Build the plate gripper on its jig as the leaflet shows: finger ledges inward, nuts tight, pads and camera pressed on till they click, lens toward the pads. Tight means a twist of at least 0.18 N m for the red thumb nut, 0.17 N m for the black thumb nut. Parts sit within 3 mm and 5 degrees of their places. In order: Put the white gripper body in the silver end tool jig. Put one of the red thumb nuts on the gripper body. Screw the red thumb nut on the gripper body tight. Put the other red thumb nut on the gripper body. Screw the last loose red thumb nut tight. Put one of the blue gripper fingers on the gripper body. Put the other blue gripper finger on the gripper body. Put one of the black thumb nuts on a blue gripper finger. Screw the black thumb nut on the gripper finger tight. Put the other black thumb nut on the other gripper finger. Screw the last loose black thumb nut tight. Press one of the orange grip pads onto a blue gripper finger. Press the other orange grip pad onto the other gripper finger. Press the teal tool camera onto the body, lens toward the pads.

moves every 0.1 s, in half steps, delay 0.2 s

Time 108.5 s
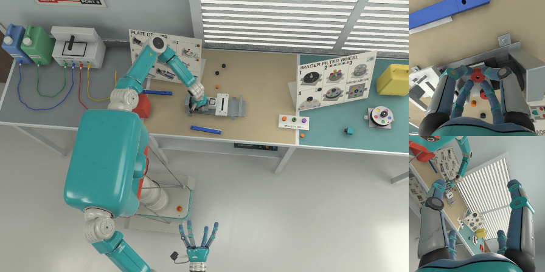C571 R474822272500508600593463503126t500427623i572500623m500572623r428500623e423870217 L466938445507600500411506456025t500520623i519500624m500482623r481500622e416842481

L497498502493388500500i503500500m500497500
L497498500492386499500r499500501
L497498500492388499500r498500501
L498498501490386500500
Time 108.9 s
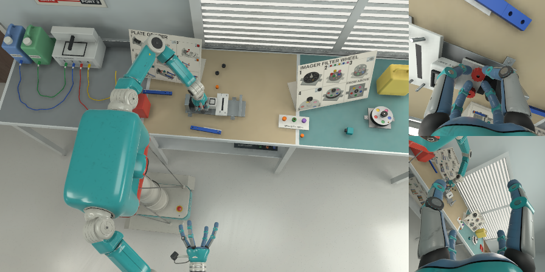C571 R474822272500508600593464503126t500427623i572500623m500572623r428500623e423870217 L466938445507600500469502405030t500522623i522500624m500479623r480500622e414844482

L498498501490388500500
L497498500490384500500
L497498500493386500500e496508501
L500498500493388500500
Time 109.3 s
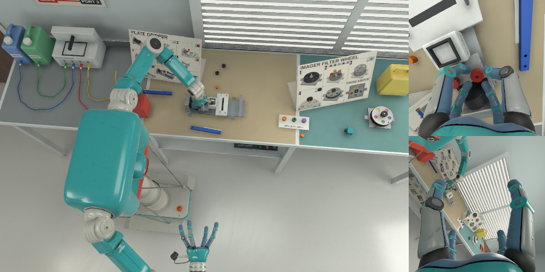C571 R474822272500508600593464503126t500427623i572500623m500572623r428500623e423870217 L466938445507600499552496415031t500522623i523500624m500478623r478500623e412847482

L500496500490386500500
L498498501490386500500
L498498501493386500500
L500498500493386500500
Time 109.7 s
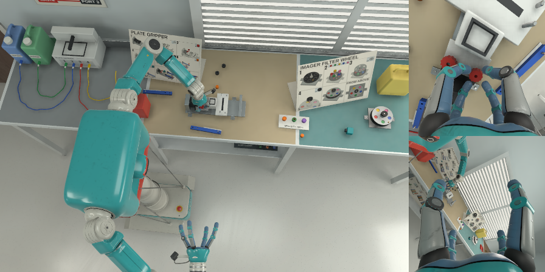C571 R474822272500508600593464503126t500427623i572500623m500572623r428500623e423870217 L466938445507600499598493483031t500522623i523500624m500478623r478500623e410849482

L499498498490386500500
L497498500490386500500
L498496501493386500500
L500496500493388500500
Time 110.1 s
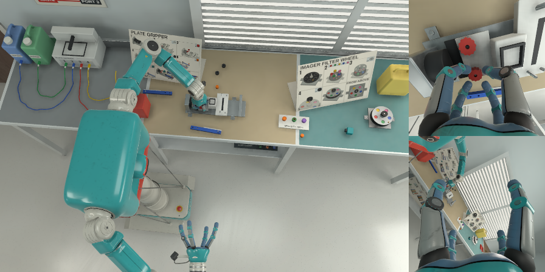C571 R474822272500508600593464503126t500427623i572500623m500572623r428500623e423870217 L466938445507600499577496563031t500522623i523500624m500478623r478500623e407853482

L499498498490386500500
L498498501490386500500e488518497
L498500501493388500500
L498502501493390500500
